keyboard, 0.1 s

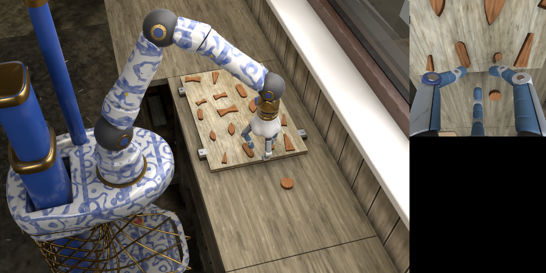R 172 1078 909, -1 100 0, 94 1 -34, 49, tips 0 -32 146, 28 16 147, -28 16 147. Base. Camera 1943, 0 75 66, 100 0 0

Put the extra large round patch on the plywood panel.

> d14 f2 s19
